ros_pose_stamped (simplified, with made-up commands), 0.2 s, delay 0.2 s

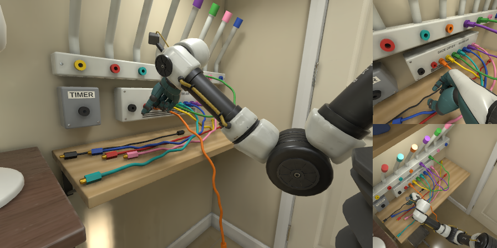R 593 -342 905, 60 25 -76, 32 -95 -5, 11, tips 15 28 125, 15 65 125, 6 44 74, -10 40 66, -21 39 60. Base. Camera 258 113 979, 40 -90 -20, -91 -41 3
pose: {position: {x: 0.5933, y: -0.3424, z: 0.9054}, orientation: {x: -0.927, y: -0.145, z: -0.336, w: 0.080}}
gripper: {position: 0.0114}
thumb: {thumb_x: 0.0150, thumb_y: 0.0280, thumb_z: 0.1245}
index: {index_x: 0.0154, index_y: 0.0652, index_z: 0.1255}
middle: {middle_x: 0.0059, middle_y: 0.0435, middle_z: 0.0741}
ring: {ring_x: -0.0098, ring_y: 0.0405, ring_z: 0.0657}
little: {little_x: -0.0212, little_y: 0.0388, little_z: 0.0596}
base: {forward: 0.0000, left: 0.0000, turn_left: 0.000}

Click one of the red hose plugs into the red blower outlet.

pose: {position: {x: 0.5977, y: -0.3072, z: 0.8916}, orientation: {x: -0.887, y: -0.296, z: -0.326, w: 0.137}}
thumb: {thumb_x: 0.0151, thumb_y: 0.0276, thumb_z: 0.1239}
index: {index_x: 0.0155, index_y: 0.0654, index_z: 0.1252}
middle: {middle_x: 0.0066, middle_y: 0.0440, middle_z: 0.0748}
ring: {ring_x: -0.0100, ring_y: 0.0405, ring_z: 0.0663}
little: {little_x: -0.0211, little_y: 0.0390, little_z: 0.0601}
base: {forward: -0.0002, left: 0.0000, turn_left: 0.000}
